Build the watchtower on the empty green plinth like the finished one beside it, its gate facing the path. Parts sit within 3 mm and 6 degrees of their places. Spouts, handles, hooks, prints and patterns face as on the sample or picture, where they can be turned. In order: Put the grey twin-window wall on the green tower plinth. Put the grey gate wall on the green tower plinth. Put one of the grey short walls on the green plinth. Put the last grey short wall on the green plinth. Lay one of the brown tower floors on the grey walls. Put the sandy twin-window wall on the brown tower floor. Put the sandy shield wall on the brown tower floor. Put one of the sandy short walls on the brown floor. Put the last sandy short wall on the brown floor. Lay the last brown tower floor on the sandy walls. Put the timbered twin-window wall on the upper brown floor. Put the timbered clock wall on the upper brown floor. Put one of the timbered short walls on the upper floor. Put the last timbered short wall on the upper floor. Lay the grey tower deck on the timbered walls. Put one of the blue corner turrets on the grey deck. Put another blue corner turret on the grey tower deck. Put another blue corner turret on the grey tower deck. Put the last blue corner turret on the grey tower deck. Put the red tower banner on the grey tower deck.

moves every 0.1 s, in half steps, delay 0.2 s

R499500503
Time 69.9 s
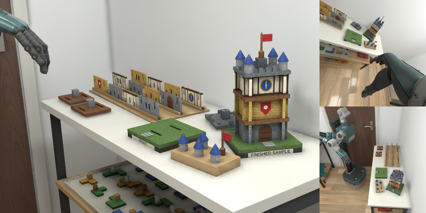C516 R422544482500600500599500515096t515488623i521606624m504606625r487607622l472604602e320480459

hold
Ri501500500r500489501l500498501
Ri502500500m501500500r500458494l502476507
Rm502500500r502436467l506446496
Rm502500500r503448447l507438468
Ri501500500r502476456l504462454
Rl502488462
Rl500500484
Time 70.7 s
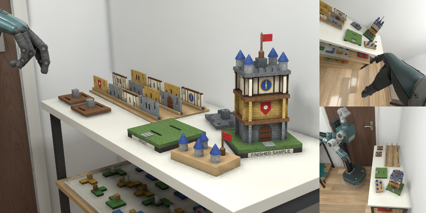C516 R422544482500600500599500515096t515488623i523606624m506606625r490540581l478542587e320480459

Rr500501495l501500494
Rr500500498 B500500504
Rr500500498 B499500516
Rr500500498 B497500533
Rr500500498 B495501550
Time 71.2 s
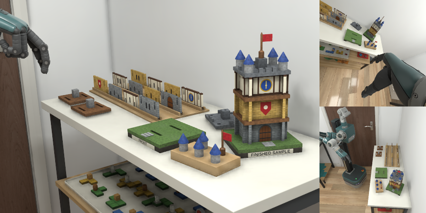C516 R423544483500600500599500515096t515488623i524605624m506606625r490540568l479539560e322480459

B494501561
B493501569
B493501573
B493501574
B494501569
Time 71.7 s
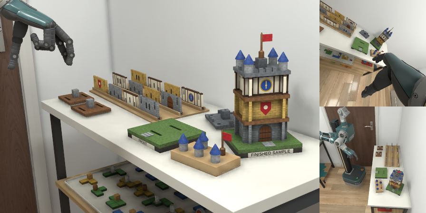C516 R435544504500600500594500535096t515488623i524605624m506606625r490540566l479539559e342480461

B495500561
B496500548
B497500534
B498501517
hold
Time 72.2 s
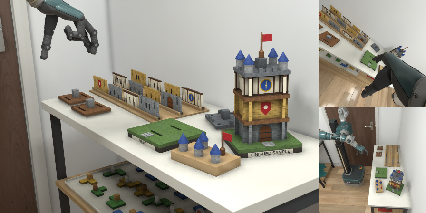C516 R443544530500600500584500554096t515488623i524605624m506606625r490540566l479539559e360479467

hold
hold
hold
hold
hold
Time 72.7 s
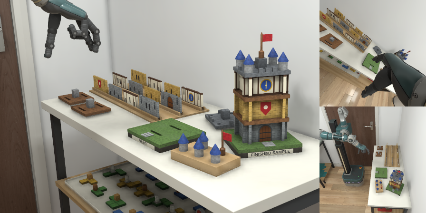C516 R443544532500600500583500556096t515488623i524605624m506606625r490540566l479539559e360480467

hold
R503502501
R509504500503502501500e512524489
R518508499505504502500e521540479
R525514500508504502500e529550477
R530518504511504503500e537560477
R535522510511504503500e546568479
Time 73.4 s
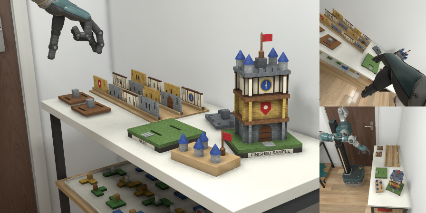C516 R446546531499600504584499554096t515488623i524605624m506606625r490540566l479539559e364486464

R543526515511504503500e555576483
R548532521510504506500e565582489
R552534531508504507500e575586499
R554536543506502506500e581584510
R555536557505500504500e585580521
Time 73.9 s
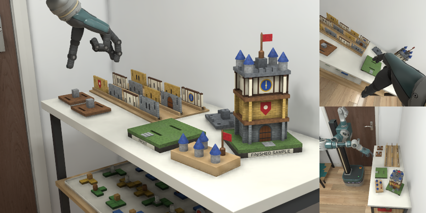C516 R458553536495599513586498551096t515488623i524605624m506606625r490540566l479539559e379505461

R556532567503500505500e593574535
R555528577500500504500e594562549
R552520585497500502500e592550558
R546512591495500498500e589540565
R541502594492498498500e583528571
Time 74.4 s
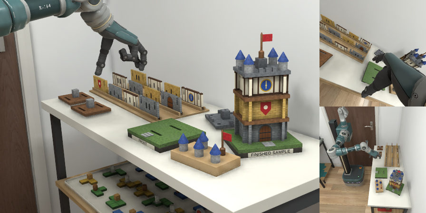C516 R472561554490598515586501551096t515488623i524605624m506606625r490540566l479539559e403523471

R536496592491498496500e577512576
R534488589489500492500e568502577
R527482581491500491500e558496575
R520478573491500491500e547494568
R514478563491500491500e538488559
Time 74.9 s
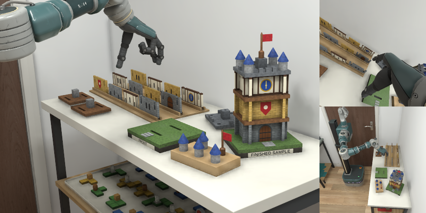C516 R482560576493600506586502552096t515488623i524605624m506606625r490540566l479539559e422526491

R510480551492500490500
R506482540493502492500
R503488526
R501492513
hold
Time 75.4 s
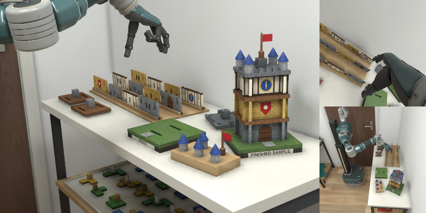C516 R486556588499600500586501551096t515488623i524605624m506606625r490540566l479539559e429524503

hold
hold
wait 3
R494498501
hold
R496498500499500498500
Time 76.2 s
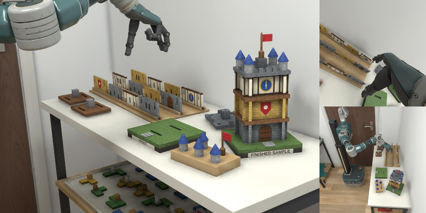C516 R486556589499600500586501551096t515488623i524605624m506606625r490540566l479539559e429524503

hold
hold
R496502500t500502501i500495501m500498500
R496508500t500507501i500489501m500492500
R497530502t500511501i500486501m500488500
R498554501t500512501i500488500m500488500
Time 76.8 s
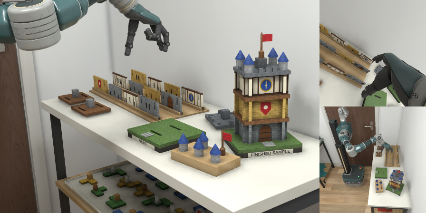C516 R486556589500600500586500551096t515488623i524604625m506606625r490540566l479539559e429524503

R498580501t500512500i500489500m500488500
R496592500t500512500i500489500m500488500e494522490
R496590500t500512500i500489500m500488500
R496578500t500512500i500489500m500488500
R497558502t500511500i500488500m500488500
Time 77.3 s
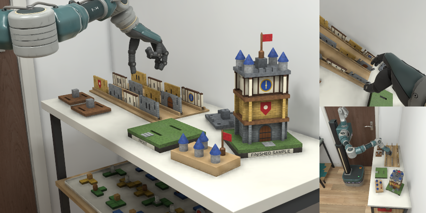C516 R486574589500600500586501551062t515507624i524582626m506586625r490540566l479539559e428530502

R497540502t500510500i500495500m500488500
R498520501t500509500i500494500m500495500
Rt500503500i500497500m500495500
Rt500503500
Rt500502499i500498499m500497499
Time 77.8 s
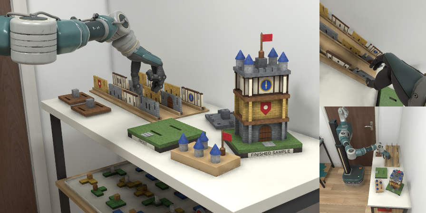C516 R486585589500600500586500551032t515523625i524570626m506570625r490540566l479539559e428533502

R496500500t500502500i500497500m500498500
R496508497t500505500i500495500m500495500
R498520497
R498528497t500505500i500495500m500495500
R499530498t500505500i500495500m500495500
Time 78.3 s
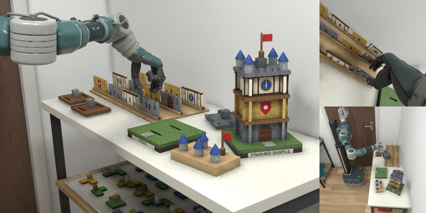C516 R486587589500600500586500551023t515527624i524564626m506565625r490540566l479539559e428534502

R497522499i500495500m500495500
R496516500t500504500i500494500m500495500
R497506502t500504500i500494500m500495500
Rt500505500i500494500m500495500
Rt500505500i500494500m500495500
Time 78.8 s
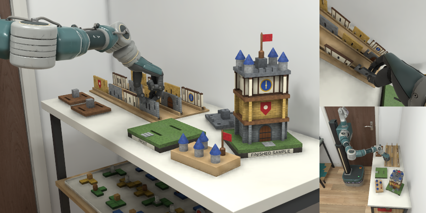C516 R486593588500600500586500551009t515533624i524557626m506558625r490540566l479539559e427535502

Rt500501499i500498499m500499499
Rt500506498i499496498m500498498r500501499
Rt501510496i498495497m500497497r500500497l500500498
R497498499t501514495i499496497m500496498l501500497
R497486499t501513496i499497498m500497499r500500497
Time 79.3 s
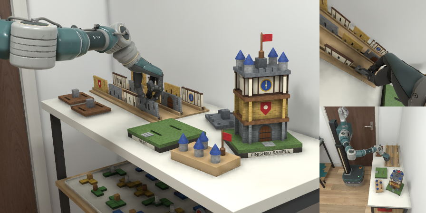C516 R486593588500600500586500551004t515534625i524552626m506553624r490540566l479539559e427535502

R498470497r500500497l501501497
R503462485t501511497i498494498r500500497
R511464466502498499500
R520476438503498494500t501510497i499493497r500500497l500500498
R529484417508498489500
